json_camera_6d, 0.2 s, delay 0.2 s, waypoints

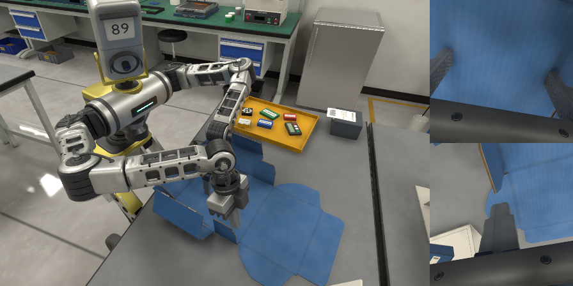R 52 204 680, 20 84 51, 56 -52 64, 0. L 9 130 924, 0 77 63, 55 -53 65, 110. Base. Camera 702, 1 -77 -64
{"right": {"position": [0.052, 0.204, 0.680], "rotation": [-0.805, -0.156, 0.573, 0.560, -0.521, 0.645], "gripper": 0.000}, "left": {"position": [0.009, 0.130, 0.924], "rotation": [-0.835, -0.349, 0.426, 0.551, -0.527, 0.647], "gripper": 0.110}, "base": [0.000, 0.000, 0.000]}

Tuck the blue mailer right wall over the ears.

{"right": {"position": [0.067, 0.218, 0.677], "rotation": [-0.802, -0.143, 0.580, 0.559, -0.522, 0.644], "gripper": 0.000}, "left": {"position": [0.008, 0.138, 0.932], "rotation": [-0.830, -0.359, 0.426, 0.557, -0.521, 0.647], "gripper": 0.110}, "base": [0.000, 0.000, 0.000]}
